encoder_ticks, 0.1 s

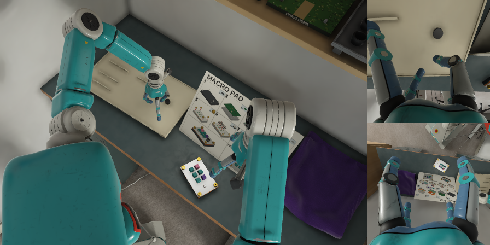R joints 122 17 -60 52 109 -115 -21, 418 35 559, 0 0 -100, -1 100 0, 126, tips 0 -73 123, 72 0 123, 0 72 123, -72 0 123. L joints 54 97 -94 105 -90 47 14, 311 545 92, -1 1 -100, 100 -9 -1, 29, tips 0 21 123, 96 0 108, 0 -21 123, -94 0 111. Torso joints 475. Base. Camera 194 -184 1245, 15 46 -88, 97 -25 4
3433,2242,1364,2641,3287,742,1809,126,0,-73,123,72,0,123,0,72,123,-72,0,123,2664,3151,979,3244,1027,2580,2212,29,0,21,123,96,0,108,0,-21,123,-94,0,111,475,0,0,2048

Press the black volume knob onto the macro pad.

3431,2243,1364,2644,3287,743,1811,126,0,-73,123,72,0,123,0,72,123,-72,0,123,2703,3111,954,3152,1089,2594,2118,29,0,21,123,96,0,109,0,-21,123,-97,0,108,476,0,0,2048
